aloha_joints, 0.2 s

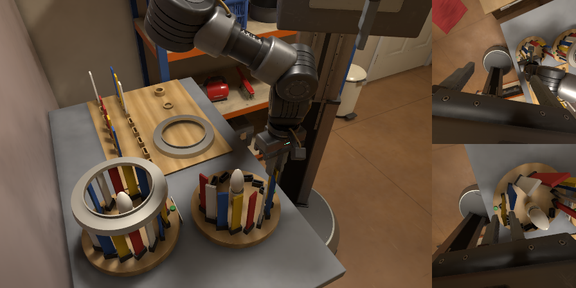R joints 87 19 -118 116 -65 -15 -31, 404 -149 179, 0 0 -100, 58 -82 0, 20. L joints 147 -6 -130 99 -34 50 -160, 458 -1 546, 0 0 -100, 0 -100 0, 110. Torso joints 935. Base. Camera 954 -221 759, -72 -10 -68, -14 99 0
[2.574, -0.104, -2.266, 1.726, -0.589, 0.871, -2.792, 1.00, 1.513, 0.332, -2.051, 2.024, -1.140, -0.261, -0.538, 0.18, 0.935, 0.000, 0.000, 0.000]

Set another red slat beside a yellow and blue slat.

[2.576, -0.105, -2.265, 1.725, -0.589, 0.874, -2.792, 1.00, 1.584, 0.358, -2.035, 2.107, -1.167, -0.215, -0.485, 0.18, 0.934, 0.000, 0.000, 0.000]
